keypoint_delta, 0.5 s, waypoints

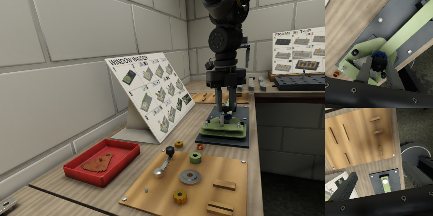R 316 93 850, 0 100 0, 91 0 -42, 100. L 186 193 568, 0 100 0, 99 0 11, 31. Base. Camera 1126, -3 29 96, 99 11 0

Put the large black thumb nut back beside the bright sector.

R499500500502501499503499501 L500510500470500496531500503 B500500500
